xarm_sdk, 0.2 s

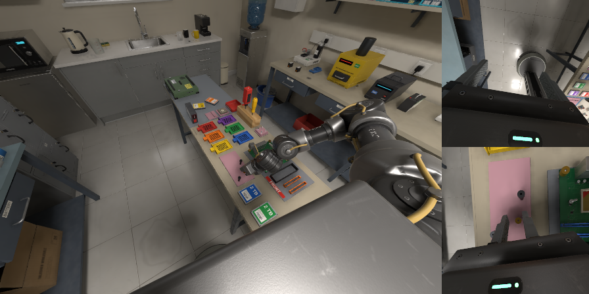R 450 -303 52, 49 13 -86, 25 -97 -1, 29. L 477 416 438, 0 0 -100, 0 -100 0, 110. Base. Camera 121 -30 705, 59 -25 -77, -39 -92 0
right.set_servo_cartesian([449.9, -303.0, 52.4, -179.6, -30.3, 14.4])
right.set_gripper_position(225)
left.set_servo_cartesian([476.9, 415.8, 438.0, -180.0, 0.0, 0.0])
left.set_gripper_position(850)
base.move(0.0, 0.0, 0.0)

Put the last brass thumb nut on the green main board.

right.set_servo_cartesian([449.3, -303.5, 53.2, -180.0, -20.0, 14.5])
left.set_servo_cartesian([477.2, 416.2, 437.4, -180.0, 0.0, 0.0])
